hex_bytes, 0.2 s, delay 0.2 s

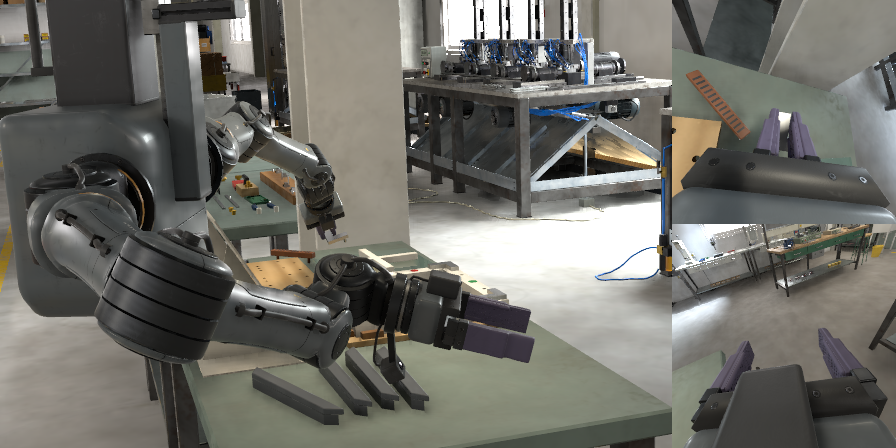R 188 360 1091, 96 26 -14, -15 0 -99, 94. L -52 500 2389, 7 67 74, 95 -27 15, 17. Base. Camera 575, -1 20 98, 100 6 0

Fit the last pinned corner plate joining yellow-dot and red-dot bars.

8008008008008008000006EA80064B7757109CDFEF800800800
